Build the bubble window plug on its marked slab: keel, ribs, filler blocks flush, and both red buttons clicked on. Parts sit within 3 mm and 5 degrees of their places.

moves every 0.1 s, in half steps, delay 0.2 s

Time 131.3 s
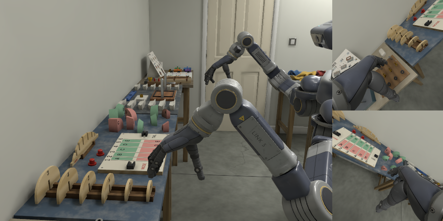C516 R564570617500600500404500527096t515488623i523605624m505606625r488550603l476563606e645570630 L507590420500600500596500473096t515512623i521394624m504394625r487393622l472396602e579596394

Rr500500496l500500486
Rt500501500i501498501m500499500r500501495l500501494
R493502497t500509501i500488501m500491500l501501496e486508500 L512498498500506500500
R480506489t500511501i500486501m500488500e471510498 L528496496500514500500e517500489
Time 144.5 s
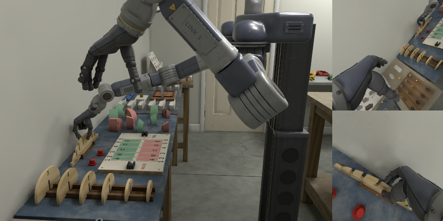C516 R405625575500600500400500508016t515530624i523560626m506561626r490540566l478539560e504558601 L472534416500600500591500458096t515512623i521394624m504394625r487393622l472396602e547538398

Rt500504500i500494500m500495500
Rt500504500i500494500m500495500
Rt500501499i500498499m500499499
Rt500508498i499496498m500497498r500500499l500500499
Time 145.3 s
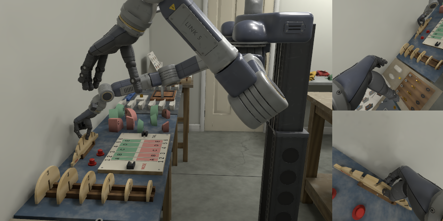C516 R405625575500600500400500508004t515535624i524554626m506554625r490540564l479539558e504558601 L472534416500600500591500458096t515512623i521394624m504394625r487393622l472396602e547538398

R504462501i498490496l501500498
R512452500r500500497l500500498e499480522
R536458498
R562472498r500501497l500500498
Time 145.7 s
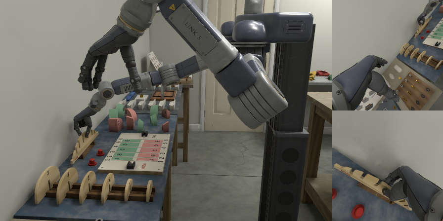C516 R405619575500600500400500508004t515535624i524554625m506554625r490540561l479539555e504556604 L472534416500600500591500458096t515512623i521394624m504394625r487393622l472396602e547538398

R590486496
R610494493r500501498l500501498e557524566
R620496491e562524561
R622496491e565528551
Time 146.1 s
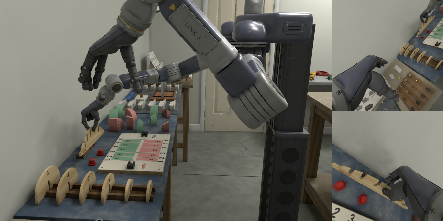C516 R420614574499600500400499508004t515535624i524553625m506554625r490541558l479540553e514559619 L472534416500600500591500458096t515512623i521394624m504394625r487393622l472396602e547538398

R622498491r499501499l500501499e565528542
R620498491e564526536
R616498492e561522529
R606498491r500502499e556520523
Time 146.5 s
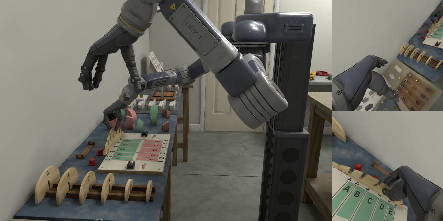C516 R449613572499600500400499508004t515535624i524553625m506554625r490542556l478541551e529566629 L472534416500600500591500458096t515512623i521394624m504394625r487393622l472396602e547538398

R578498494e539514514
R548498496
R524500500
hold
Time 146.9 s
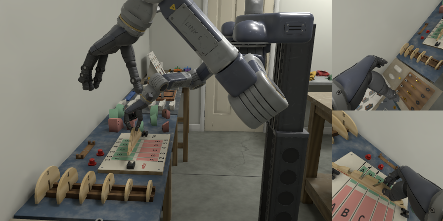C516 R465613570499600500400499508004t515535624i524553625m506554625r490543556l478541551e539569632 L472534416500600500591500458096t515512623i521394624m504394625r487393622l472396602e547538398

R504500501
hold
hold
hold
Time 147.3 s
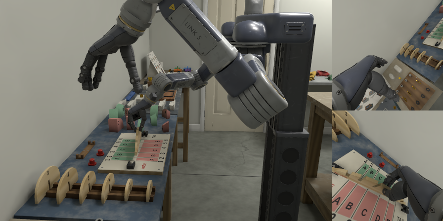C516 R467613570500600500400500508004t515535624i524552625m506554625r490543556l478541551e539569633 L472534416500600500591500458096t515512623i521394624m504394625r487393622l472396602e547538398

R500500502502502500500
R500502500504504499500t504518494
R500504500508508499500
R500508500510510498500
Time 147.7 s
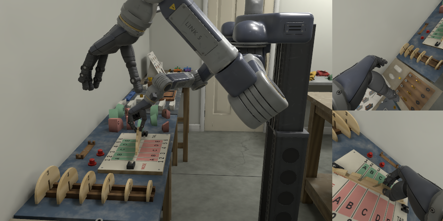C516 R467613570500600501400500509004t514535624i524552625m506555625r490543556l478541551e538569632 L472534416500600500591500458096t515512623i521394624m504394625r487393622l472396602e547538398

R500508498512512498500
R502508498512512498500
R502506500508508499500
R502502500504504499500
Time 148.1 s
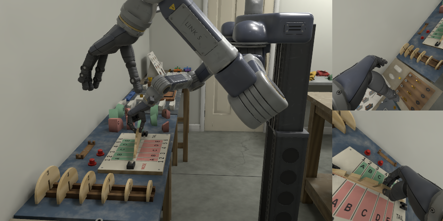C516 R467615570502599510402500518004t514534624i524552625m506555625r490543556l478541551e533570628 L472534416500600500591500458096t515512623i521394624m504394625r487393622l472396602e547538398

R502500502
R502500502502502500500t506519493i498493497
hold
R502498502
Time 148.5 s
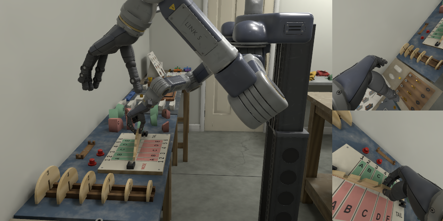C516 R467616570502599512402500519004t514534624i524552625m506555625r490543556l478541551e531570627 L472534416500600500591500458096t515512623i521394624m504394625r487393622l472396602e547538398

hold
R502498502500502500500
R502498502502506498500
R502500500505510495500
